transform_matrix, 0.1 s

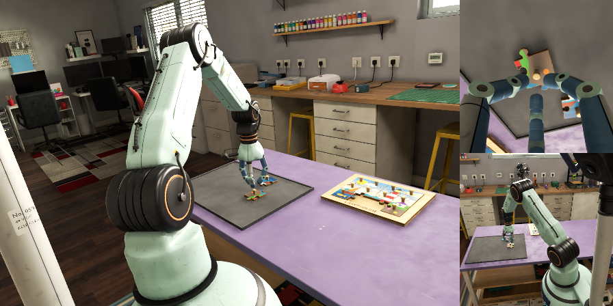R 191 -507 884, 0 0 -100, 51 -86 0, 22, tips 0 -19 147, 16 9 147, -16 10 146. Base. Camera -530 262 1379, 69 -64 -34, -71 -69 -13
matrix: 0.857 0.515 0.002 0.191 0.515 -0.857 -0.004 -0.507 -0.001 0.004 -1.000 0.884; gripper: 0.022; thumb: 0.000 -0.019 0.147; index: 0.016 0.009 0.147; middle: -0.016 0.010 0.146
base: 0.000 0.000 0.000

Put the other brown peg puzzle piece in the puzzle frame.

matrix: 0.857 0.516 0.002 0.191 0.516 -0.857 -0.004 -0.507 0.000 0.004 -1.000 0.879; gripper: 0.023; middle: -0.017 0.010 0.146
